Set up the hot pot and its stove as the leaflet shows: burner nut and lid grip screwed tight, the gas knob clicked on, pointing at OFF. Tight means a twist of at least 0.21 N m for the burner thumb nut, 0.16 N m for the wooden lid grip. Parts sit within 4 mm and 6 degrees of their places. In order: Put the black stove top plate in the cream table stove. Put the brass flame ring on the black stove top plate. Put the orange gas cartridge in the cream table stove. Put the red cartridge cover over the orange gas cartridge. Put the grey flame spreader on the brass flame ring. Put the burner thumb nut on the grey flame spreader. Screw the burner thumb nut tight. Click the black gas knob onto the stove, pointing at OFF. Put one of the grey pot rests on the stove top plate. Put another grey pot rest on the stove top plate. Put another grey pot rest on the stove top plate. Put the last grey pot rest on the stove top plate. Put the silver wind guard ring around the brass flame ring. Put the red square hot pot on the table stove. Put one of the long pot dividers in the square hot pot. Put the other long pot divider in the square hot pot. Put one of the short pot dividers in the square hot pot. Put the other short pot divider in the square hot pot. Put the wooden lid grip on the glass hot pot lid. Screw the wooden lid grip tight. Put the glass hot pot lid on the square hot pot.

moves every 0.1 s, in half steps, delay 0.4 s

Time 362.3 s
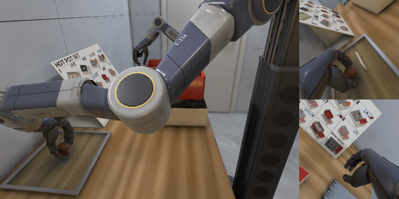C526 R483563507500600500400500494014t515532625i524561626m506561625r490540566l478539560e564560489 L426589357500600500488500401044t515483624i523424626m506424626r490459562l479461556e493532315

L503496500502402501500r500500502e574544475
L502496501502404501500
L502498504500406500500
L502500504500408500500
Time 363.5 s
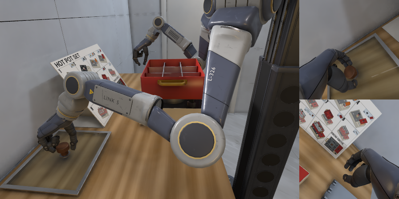C526 R483563507500600500400500494014t515532625i524561626m506561625r490540566l478539560e564560489 L426588358500600501598500517044t515483624i523424625m506424626r490460566l478461559e515555320

L504500501497438498500t500498500i500501500m500502499
L504500501500486497500t501491498i500503499m500505498r500499498l501500499
L506500499500542497500t502485497i499507498m500509497r500500497l501500497
L504500498501586498500t502484496i499509498m500510497e553522442
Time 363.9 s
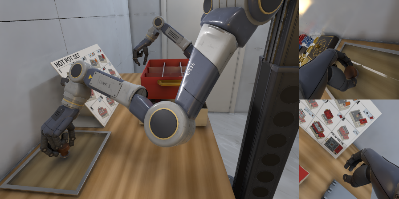C526 R483563507500600500400500494014t515532625i524561626m506561625r490540566l478539560e564560489 L426589358499600501555500584034t515478624i523430626m506429626r490460566l478461559e501551334

L504500498500604500500t501483496i499510498m500511497r500500497
L503500500500608500500m500510497r500500497l501500498e565514437
L503500500500608500500t499484496l501499498
L504500501500606500500r500500497l500499498e539490442
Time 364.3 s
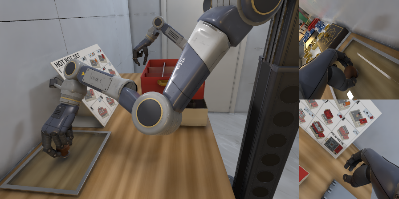C526 R483563507500600500400500494014t515532625i524561626m506561625r490540566l478539560e564560489 L426589358500600500567500574031t516476624i524430625m506430626r490460564l479461557e505553330

L503500502500602500500l500500498
L503500500503600500500
L503500500503596500500t500483496r500499497l500499498
L503500500500594500500
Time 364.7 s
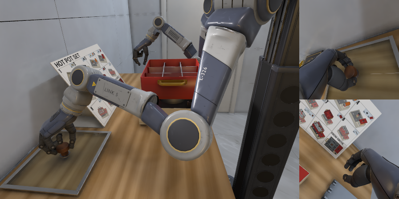C526 R483563507500600500400500494014t515532625i524561626m506561625r490540566l478539560e564560489 L426589357500600499599500512031t516476624i524431626m506430626r490460561l479460555e517553316

L501500498500594500500
L501500498501594498500r499499499l500499499
L501500498501598498500
L501502498500604500500
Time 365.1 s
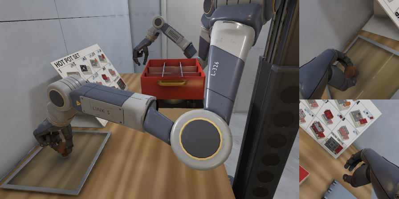C526 R483563507500600500400500494014t515532625i524561626m506561625r490540566l478539560e564560489 L426589358500600499580500440030t515476624i524431626m506430626r490460558l479460553e514545307

L503500500502588501500t500490498i499505499m500506498
L502498501502548501500t500498500i500501500m500501500
L502498501500514500500t500501500i500499500m500499500r501500500
Lt499502500i500497500m500497500
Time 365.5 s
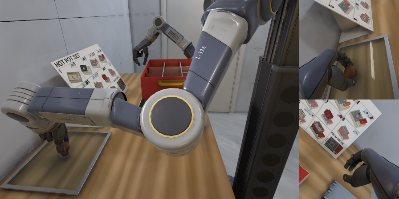C526 R483563507500600500400500494014t515532625i524561626m506561625r490540566l478539560e564560489 L426589357500600499508500400031t515476624i524431625m506431626r490458557l478458551e498535311

L503500500t499503500i500496500m500496500
Lt499505500i500494500m500494500r500501502l500501501
Lt499504500m500496500r499500504l500502504
Lt500502500r499501503l500501503
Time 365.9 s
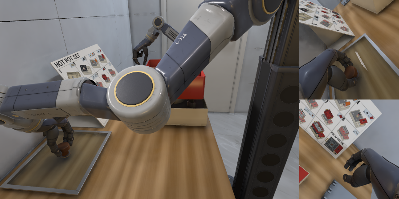C526 R483563507500600500400500494014t515532625i524561626m506561625r490540566l478539560e564560489 L426589358500600500488500401034t516479625i524430626m506429626r490458557l478458551e493532315

Lr499499505l501502503
Lt500499500r500501505l501502503
L501500498500484500500e511502486
L501500498498442499500r500501503l500500502
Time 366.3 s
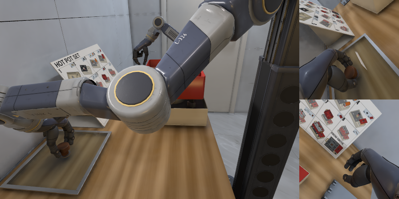C526 R483563507500600500400500494014t515532625i524561626m506561625r490540566l478539560e564560489 L426589358500600500488500401044t515483625i524424626m506424626r490459560l478460554e493532315

L504500498498408499500l500500501
L506496499500398503500l500500501
L504496501500398503500l500500501e575556494
L500498503502402501500
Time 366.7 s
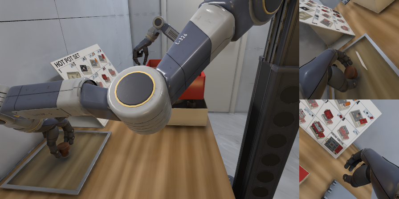C526 R483564507500600500400500494014t515532625i524561626m506561625r490540566l478539560e564560489 L426589357500600499499499400043t515482625i524424626m506424626r490460565l479462557e498534311

L499498502502406501500l500499501
L500498500500406500500
L500498500500404500500
L502500501498400499500
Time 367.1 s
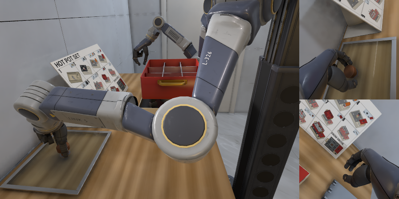C526 R483563507500600500400500494014t515532625i524561626m506561625r490540566l478539560e564560489 L426589357500600500575500434043t515482625i524424626m506424626r490460566l478462559e515546308

L503502500498396499500t500498500i500503500m500502500
L503502500498394499500t500494500i500506500m500506500e452504557
L501502498498394499500
L501500498497392498500t500495500i500506500m500506500
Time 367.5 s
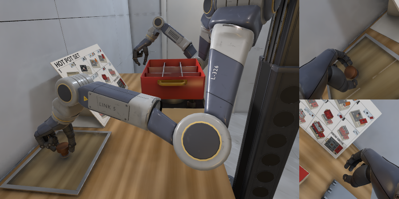C526 R483563507500600500400500494014t515532625i524561626m506561625r490540566l478539560e564560489 L426589358500600501600500502043t515482625i524424626m506424626r490460566l478461559e518554317

L503500500497394498500t500499500i500506500m500506500e423468569
L504498501498426499500i500506500m500501500
L504498501498470499500t501493498i499503499m500504498
L504500501500526497500t502486497i499504498m500507497r500499498l501500498
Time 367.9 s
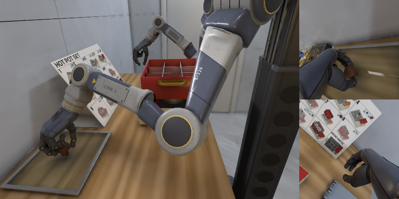C526 R483563507500600500400500494014t515532625i524561626m506561625r490540566l478539560e564560489 L426589357500600501567500574034t515478625i524430626m506429626r490460566l478461559e506554331

L504500498500576497500t502480495i498507497m500510496r500500497
L504500498500600500500t501482496i499509498l501499497e564524435
L503500500500606500500r500500497
L503500500500608500500t499483496r500500497l501499498e559508442
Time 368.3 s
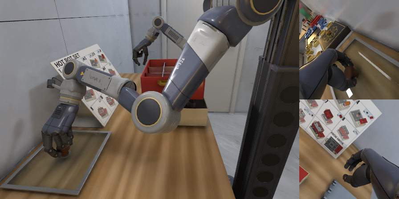C526 R483563507500600500400500494014t515532625i524561626m506561625r490540566l478539560e564560489 L426589358500600500548500588032t515477624i524431626m506430626r490460565l478461559e502551335

L503500500500608500500i498509498l500500498
L503500500502604501500r500500497l500500498
L501500498502600501500e505468444
L501500498500598500500r500499497l500499498
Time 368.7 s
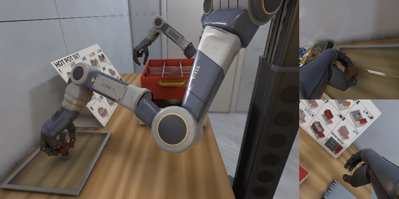C526 R483563507500600500400500494014t515532625i524561626m506561625r490540566l478539560e564560489 L426589358501600500596500528031t516476624i525431626m506430625r490460562l479460556e515555322

L502500497501594498500
L502500497501592498500
L500500497502594501500r500499498l500499498
L500500497503598500500
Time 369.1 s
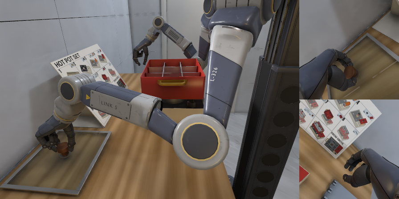C526 R483563507500600500400500494014t515532625i524561626m506561625r490540566l478539560e564560489 L426589358500600499588499452031t515476624i524432626m506430625r490460559l478460554e517549310

L500500497501602498500
L501500498500598500500t499483496r500498499
L500498500502562501500
hold
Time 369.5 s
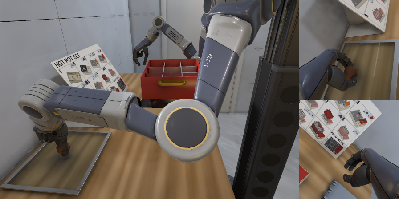C526 R483563507500600500400500494014t515532625i524561626m506561625r490540566l478539560e564560489 L426589358500600499543499410031t516476624i524431626m506430625r490459557l478458552e505539309

hold
hold
Lt499487497i499506498m500507498
Lt500496499i500502499m500502499
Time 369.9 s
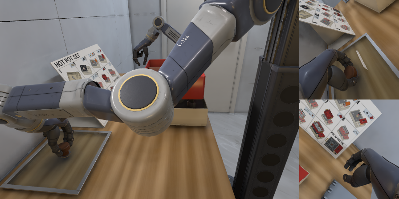C526 R483563507500600500400500494014t515532625i524561626m506561625r490540566l478539560e564560489 L426589357499600500488500401031t516477624i524432626m506430625r490457556l478458551e494532315

Lt500501500i500499500m500499500
Lt500502500i500498500m500498500
Lt500503500i500497500m500497500
Lt499504500i500496500m500496500
Lt499504500i500494500m500496500r500502504l500502504
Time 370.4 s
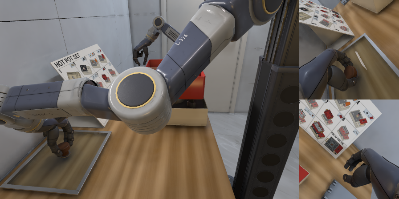C526 R483563507500600500400500494014t515532625i524561626m506561625r490540566l478539560e564560489 L426589358500600500488500401033t516478625i524430625m507429625r490457556l478458551e494532315

Li499496500r500501504l500501503
Lt499501500r500502507l501502506
Lr500500504l501500503
L503500500500494500500r500500504l500500503
L503500500498456499500r500500502l500500502e536520472
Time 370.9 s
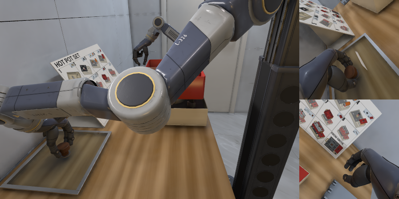C526 R483563507500600500400500494014t515532625i524561626m506561625r490540566l478539560e564560489 L426589358499600500488500401043t515482625i524424625m507424626r490458559l478460553e493532315

L504500498498414499500r500500502
L504498498502400501500
L503498500502402501500r500501501l500500501e572542477
L502498501500406500500r500501501
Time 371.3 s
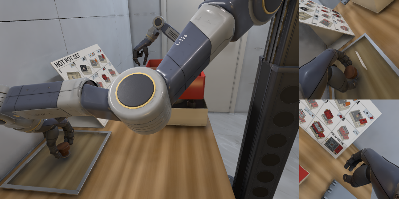C526 R483563507500600500400500494014t515532625i524561626m506561625r490540566l478539560e564560489 L426589358500600500495500400044t515483625i523424625m507424626r490459563l478460557e497534313

L500498503500408500500
L500498503502408501500r500500501l501501501
L502498501502406501500
L503500500500404500500
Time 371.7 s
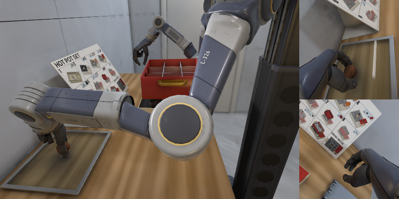C526 R483563507500600500400500494014t515532625i524561626m506561625r490540566l478539560e564560489 L426589357500600499570499429044t515483625i523424625m507424626r490459565l478460559e513544307

L503500500498400499500e479524554
L501500498497396498500t500494500i500505500m500506500
L501500498497394498500
L503502500498392499500i500505500e432486564
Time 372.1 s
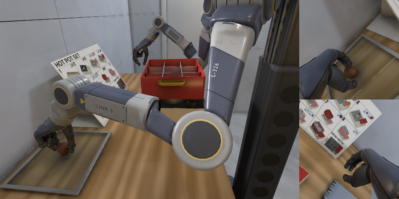C526 R483563507500600500400500494014t515532625i524561626m506561625r490540566l478539560e564560489 L426589358500600501599500483044t515483625i523424625m507424626r490460566l479461560e518553315

L503502500498392499500t500495500i500505500m500506500
L503500500498406499500t500501500i500505500m500501500
L504500501497448498500i500505500
L506500499498498496500t501493498i500502499m500504498
